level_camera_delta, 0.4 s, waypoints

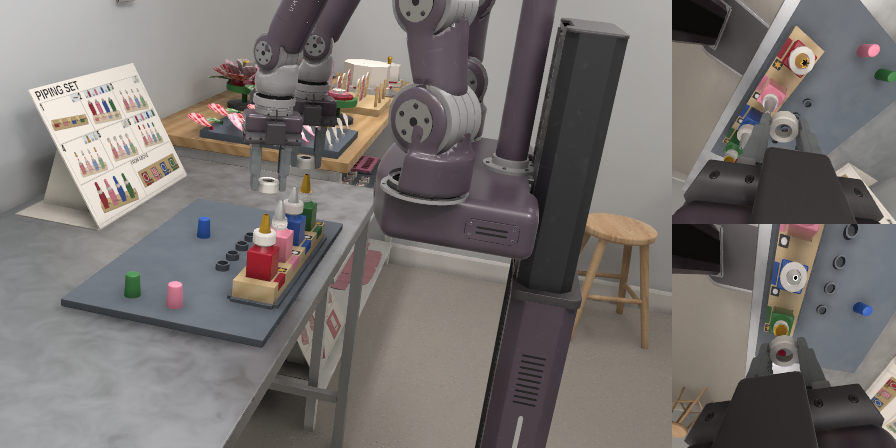R -19 407 1445, 1 100 0, -99 1 -17, 36. L -77 406 1274, 0 100 0, -98 0 -21, 37. Base. Camera 596, 3 35 94, 100 -10 0

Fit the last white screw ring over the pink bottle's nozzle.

R505504498500456500494 L525505502499460499494 B500500500
